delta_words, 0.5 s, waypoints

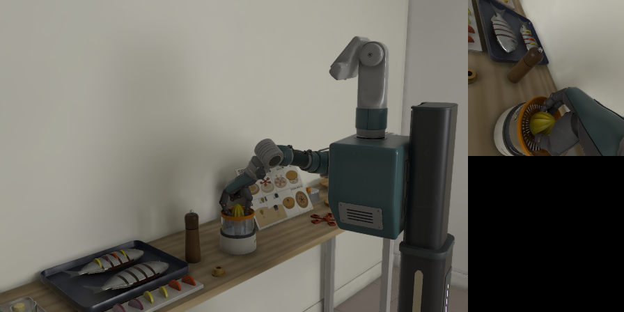R 2 482 1405, 3 99 14, -99 1 13, 36, tips 14 20 124, 24 71 125, 5 72 125, -10 43 56, -22 42 50. Base. Camera 608, 0 21 98, 100 2 0

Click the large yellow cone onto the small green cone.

R up 1 away 1 tipaway 0 open 2t500498500i500502500m500502500r500501500l500500500 B500500500
